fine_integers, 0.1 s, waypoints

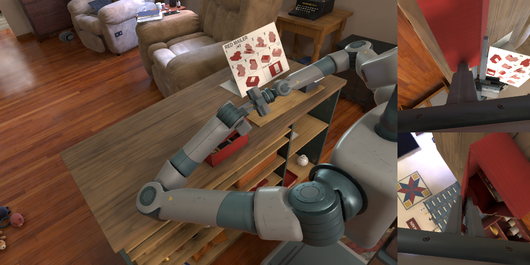R 615 -28 132, 33 89 -31, -66 -2 -75, 7. L 534 -19 171, 40 -64 -66, 86 1 51, 0. Base. Camera -42 589 863, 62 -42 -66, -63 -77 -10
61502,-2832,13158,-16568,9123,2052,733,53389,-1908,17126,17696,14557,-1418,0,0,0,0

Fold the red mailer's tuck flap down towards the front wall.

61537,-2888,13149,-16369,9029,1893,0,54621,-2011,13306,17766,14594,-1515,0,-9,66,2
